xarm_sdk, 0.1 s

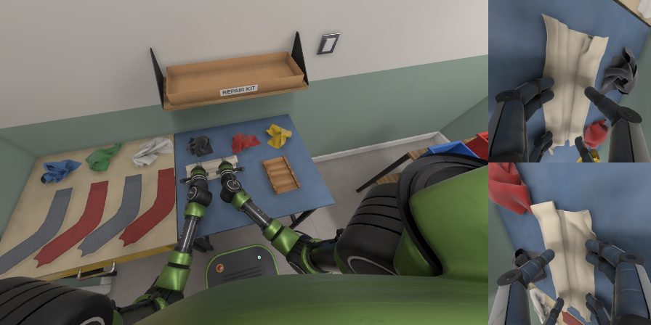R 560 -28 812, 58 0 -82, -82 0 -58, 46, tips 0 -32 145, 12 31 146, -12 32 146. L 561 94 812, 57 0 -82, 82 0 57, 45, tips 0 32 146, 12 -31 146, -12 -31 146. Base. Camera 97 -16 1605, 51 -12 -85, -23 -97 0
right.set_servo_cartesian([559.6, -27.7, 812.2, -144.8, 0.0, -90.1])
right.set_gripper_position(309)
right.move_thumb(0.0, -31.6, 145.4)
right.move_index(11.5, 31.3, 145.9)
right.move_middle(-11.5, 31.5, 145.8)
left.set_servo_cartesian([560.6, 94.1, 811.9, 145.4, 0.0, 90.1])
left.set_gripper_position(306)
left.move_thumb(0.0, 31.5, 145.7)
left.move_index(11.5, -31.0, 146.1)
left.move_middle(-11.5, -31.0, 146.1)
base.move(0.0, 0.0, 0.0)

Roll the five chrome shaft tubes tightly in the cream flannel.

right.set_servo_cartesian([572.3, -28.5, 811.7, -144.7, 0.0, -90.1])
right.set_gripper_position(328)
right.move_thumb(0.0, -31.8, 145.4)
right.move_index(11.5, 34.3, 146.9)
right.move_middle(-11.5, 34.1, 146.1)
left.set_servo_cartesian([572.5, 94.5, 810.4, 145.3, 0.0, 90.1])
left.set_gripper_position(345)
left.move_thumb(0.0, 31.7, 145.6)
left.move_index(11.5, -36.5, 146.5)
left.move_middle(-11.5, -36.4, 146.5)
base.move(0.1, 0.0, 0.0)
